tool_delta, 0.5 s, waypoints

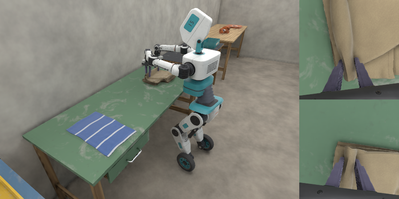R 67 817 1988, -1 100 1, 84 1 -53, 29. L -34 816 1828, -2 100 1, 85 2 -53, 30. Base. Camera 1681, -1 52 85, 100 2 0

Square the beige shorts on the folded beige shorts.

R499486498508500500536 L500486498508500501535 B500500500
